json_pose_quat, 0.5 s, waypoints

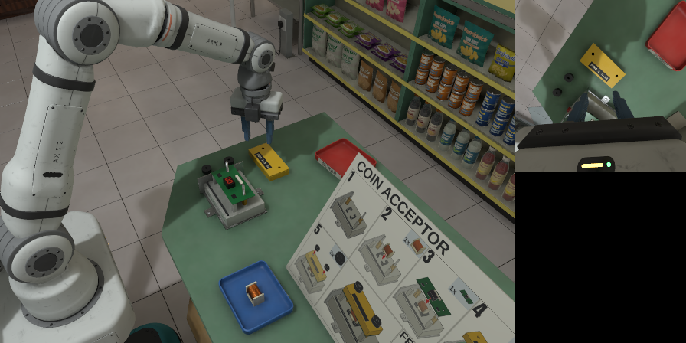R 584 100 125, 1 0 -100, 72 -70 1, 45. Base. Camera 195 -640 807, 33 64 -69, 87 -49 -4
{"arm": {"position": [0.584, 0.100, 0.125], "rotation": [0.003, 0.921, 0.388, 0.002], "gripper": 0.045}, "base": [0.000, 0.000, 0.000]}

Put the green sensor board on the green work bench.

{"arm": {"position": [0.493, 0.055, 0.125], "rotation": [0.001, 0.993, 0.120, 0.002], "gripper": 0.035}}
